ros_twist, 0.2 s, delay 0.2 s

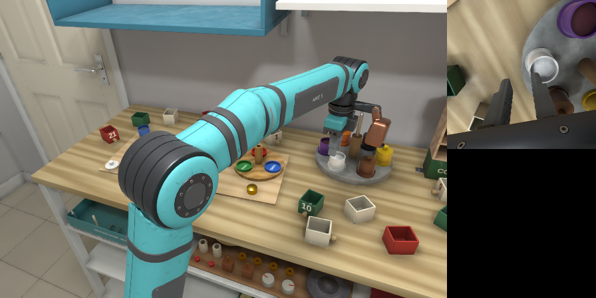R 613 -478 110, 0 0 -100, 85 -52 0, 25. Camera -154 -244 641, 82 10 -57, 8 -100 -6

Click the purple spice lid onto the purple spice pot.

twist: {linear: {x: 0.005, y: 0.232, z: -0.005}, angular: {x: 0.02, y: -0.03, z: -0.03}}
gripper: {position: 0.028}
